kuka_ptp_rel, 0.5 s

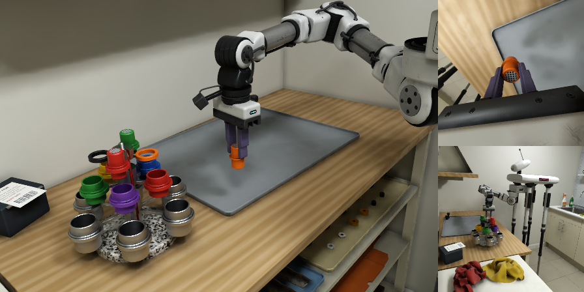R joints 33 106 -84 123 -74 86 10, 581 203 137, 1 0 -100, 99 -16 1, 28. Torso joints 669. Base. Camera 9 853 541, 63 -65 -41, -73 -68 -5

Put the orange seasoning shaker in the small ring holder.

PTP_REL {A1 -15.43, A2 5.34, A3 2.13, A4 -18.24, A5 6.44, A6 6.05, A7 5.28}
GRIP(17.2)
